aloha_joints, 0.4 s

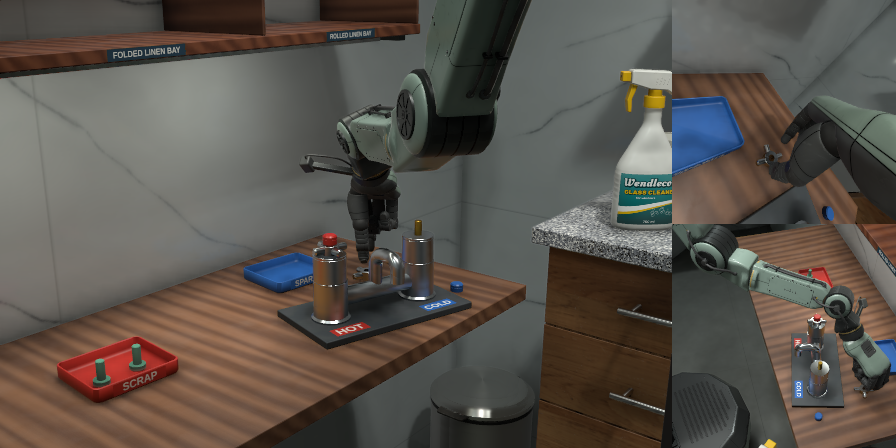R joints 46 27 56 -21 -51 36, 519 -508 58, 0 0 -100, 28 -96 0, 23, tips 19 26 149, 20 84 150, 8 52 89, -13 49 80. Torso joints 797. Camera -122 720 517, 48 -83 -29, -87 -49 -1
[0.799, 0.473, 0.974, -0.366, -0.894, 0.634, 0.20, 0.019, 0.026, 0.149, 0.020, 0.084, 0.150, 0.008, 0.052, 0.089, -0.013, 0.049, 0.080, 0.797]

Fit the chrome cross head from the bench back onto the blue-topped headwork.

[0.797, 0.486, 0.912, -0.393, -0.855, 0.680, 0.19, 0.019, 0.027, 0.149, 0.019, 0.084, 0.150, 0.008, 0.052, 0.090, -0.013, 0.049, 0.079, 0.797]
